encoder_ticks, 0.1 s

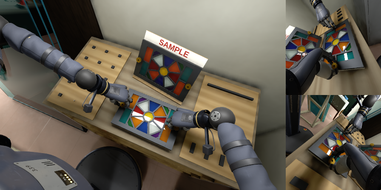R joints 87 57 -103 96 124 -64 -79, 467 -221 44, -1 0 -100, -25 97 0, 16, tips 12 30 124, 23 61 125, 6 61 125, -10 40 59, -21 40 54. L joints 101 38 -122 122 59 -33 40, 427 42 44, 0 1 -100, -49 87 1, 16, tips 15 -31 124, 24 -61 125, 5 -62 125, -10 -40 59, -21 -39 53. Torso joints 672. Base. Camera 270 -194 708, 34 25 -91, 54 -84 -3
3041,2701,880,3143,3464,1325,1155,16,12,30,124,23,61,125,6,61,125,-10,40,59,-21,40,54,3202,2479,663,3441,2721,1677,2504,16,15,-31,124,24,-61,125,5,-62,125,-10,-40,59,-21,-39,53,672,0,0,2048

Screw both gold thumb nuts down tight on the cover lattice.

3045,2737,871,3192,3430,1407,1263,1,17,49,118,22,54,122,5,54,122,-10,41,57,-21,41,52,3269,2443,578,3405,2898,1799,2276,1,16,-47,119,22,-53,122,6,-55,122,-10,-41,57,-21,-40,52,673,0,0,2048
